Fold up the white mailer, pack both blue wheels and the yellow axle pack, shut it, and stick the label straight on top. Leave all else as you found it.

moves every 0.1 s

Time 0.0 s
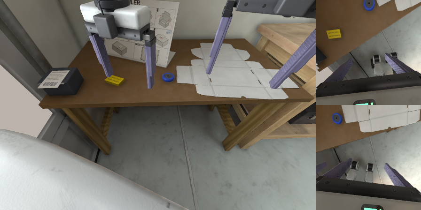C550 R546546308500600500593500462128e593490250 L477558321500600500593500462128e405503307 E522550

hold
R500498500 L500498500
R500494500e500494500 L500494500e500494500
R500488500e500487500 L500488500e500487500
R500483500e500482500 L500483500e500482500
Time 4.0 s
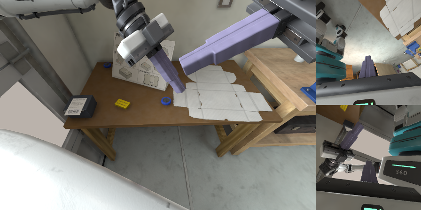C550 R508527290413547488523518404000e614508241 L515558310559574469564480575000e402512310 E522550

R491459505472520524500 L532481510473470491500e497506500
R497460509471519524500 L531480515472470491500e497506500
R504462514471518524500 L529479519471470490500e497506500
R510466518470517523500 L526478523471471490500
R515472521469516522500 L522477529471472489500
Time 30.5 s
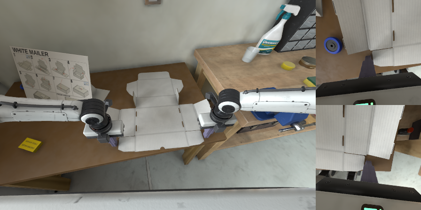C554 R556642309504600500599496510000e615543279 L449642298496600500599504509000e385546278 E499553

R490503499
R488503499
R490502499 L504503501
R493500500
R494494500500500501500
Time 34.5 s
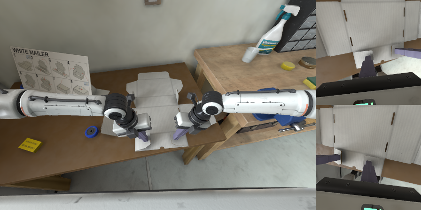C554 R519640306467594497594533509000e607550284 L485637302524597502596476510000e397553285 E499553

L504513501501500493500e492507493
hold
hold
R500504498 L501504500
R499495498 L501497500
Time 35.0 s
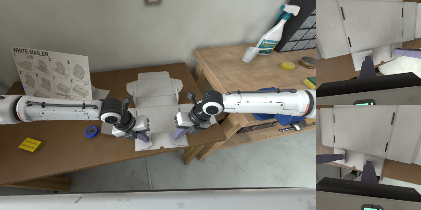C553 R519640306467595497594533509000e608550285 L486639302532595503594467509000e394554284 E499553

R499483498 L502486500
R499466500 L502468501
R499455501500499500540 L501458500
R496461505501495499540 L500462498500502500500
R493473510502489499540e491484510 L500472495501506501500e498482502
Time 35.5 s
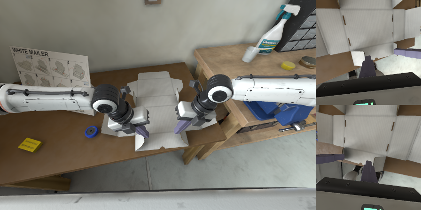C553 R518623306468595497594532513004e609543285 L487624302532595503594467508000e393546284 E499553

R490486517504481498540 L498485488503513502500e499485502
R488494523506475497535 L496495481504520502500e497493499
R485497526506472497500 L496500477505524503500e499497500
R485498527507471498540 L495502475506526503500e502496501
R485502526507471498540 L495503475506527503500
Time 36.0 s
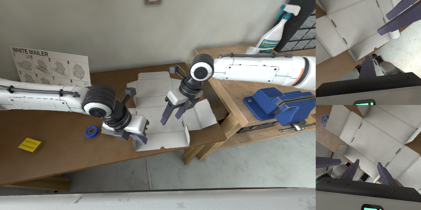C554 R511618318475596493579525556081e596539294 L485620291529596500592473471000e392542284 E499553

R484507523507471497529 L495503477506527503500
R482514518507471497500 L493506482506527504500
R481520514508471497500 L491509489506527504500
R480524512508471498500 L490511495506527503500
R480525512508471498500 L489512498506527503500
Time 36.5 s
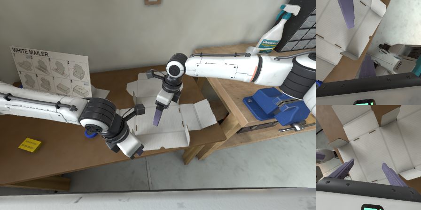C554 R501626328483598494538512592110e578544300 L481624283522598499566484426000e393541285 E499553

R480525511507471497500e468509505 L488513500506527504500
R480524511507472497500e467508504 L488513501506527504500e502496502
R483523510506477498500e473510501 L489513501506527503500e501496501
R488522507505483499500e481511499 L490512501506525503500e501498501
R494519504503491500500e488510499 L492510500505520503500e501499502
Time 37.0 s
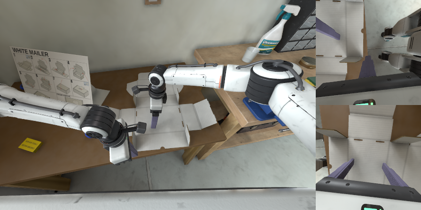C554 R491640333489599498493501600110e563550302 L475631283515599500522497403000e393540285 E499553

R498517502501496500500 L494507500503513502500
R499510501 L497503501501507501500
L499501501500502500500
R501510499500500500500
hold
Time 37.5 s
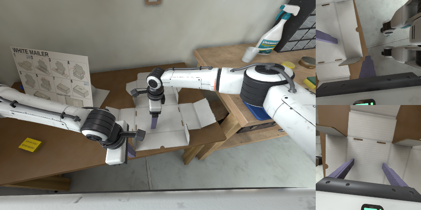C553 R491642334490599499490500599110e561551302 L473633284514599501510500400000e393540286 E499553

L500500502
L500500511500499500500
L500499519
L500494518500499500500
L499488514
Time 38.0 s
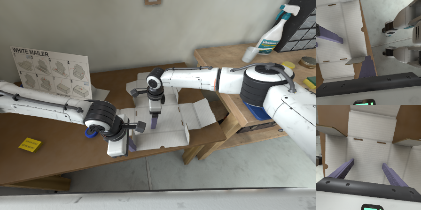C553 R491642334490599499490500599110e560551302 L473631290514599501511500401000e393539286 E499553

L498484515
L498483520
R501510498 L497483525
L497485531
L496489534e502491501
